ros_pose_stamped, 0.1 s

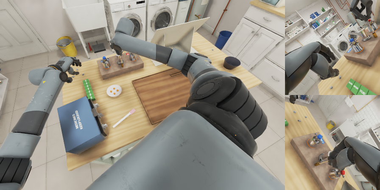R 675 -340 174, 3 -16 -99, 100 6 2, 0, tips 17 39 123, 24 49 124, 6 51 125, -13 41 61. L 745 -79 148, 33 -33 -89, -62 63 -47, 32, tips 17 -23 124, 26 -71 125, 6 -71 124, -15 -71 121. Base. Head -40 57. Camera 104 -46 635, 42 -36 -83, -65 -76 0
right_pose: {position: {x: 0.6753, y: -0.3403, z: 0.1735}, orientation: {x: 0.683, y: 0.726, z: -0.046, w: 0.066}}
right_gripper: {position: 0.0000}
right_thumb: {thumb_x: 0.0166, thumb_y: 0.0389, thumb_z: 0.1233}
right_index: {index_x: 0.0236, index_y: 0.0491, index_z: 0.1243}
right_middle: {middle_x: 0.0056, middle_y: 0.0508, middle_z: 0.1250}
right_ring: {ring_x: -0.0133, ring_y: 0.0411, ring_z: 0.0610}
left_pose: {position: {x: 0.7447, y: -0.0793, z: 0.1478}, orientation: {x: -0.367, y: 0.899, z: -0.221, w: 0.093}}
left_gripper: {position: 0.0316}
left_thumb: {thumb_x: 0.0171, thumb_y: -0.0227, thumb_z: 0.1238}
left_index: {index_x: 0.0257, index_y: -0.0708, index_z: 0.1247}
left_middle: {middle_x: 0.0056, middle_y: -0.0707, middle_z: 0.1244}
left_ring: {ring_x: -0.0147, ring_y: -0.0711, ring_z: 0.1211}
base: {forward: 0.0000, left: 0.0000, turn_left: 0.000}
head: {pan: -0.703, tilt: 0.987}

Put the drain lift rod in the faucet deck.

right_pose: {position: {x: 0.6751, y: -0.3400, z: 0.1702}, orientation: {x: 0.683, y: 0.726, z: -0.046, w: 0.066}}
right_thumb: {thumb_x: 0.0176, thumb_y: 0.0437, thumb_z: 0.1219}
right_index: {index_x: 0.0237, index_y: 0.0466, index_z: 0.1237}
right_middle: {middle_x: 0.0056, middle_y: 0.0481, middle_z: 0.1232}
right_ring: {ring_x: -0.0133, ring_y: 0.0411, ring_z: 0.0609}
left_pose: {position: {x: 0.7448, y: -0.0792, z: 0.1477}, orientation: {x: -0.367, y: 0.899, z: -0.221, w: 0.092}}
left_gripper: {position: 0.0317}
left_thumb: {thumb_x: 0.0172, thumb_y: -0.0224, thumb_z: 0.1239}
left_index: {index_x: 0.0255, index_y: -0.0709, index_z: 0.1247}
left_middle: {middle_x: 0.0056, middle_y: -0.0701, middle_z: 0.1246}
left_ring: {ring_x: -0.0151, ring_y: -0.0710, ring_z: 0.1212}
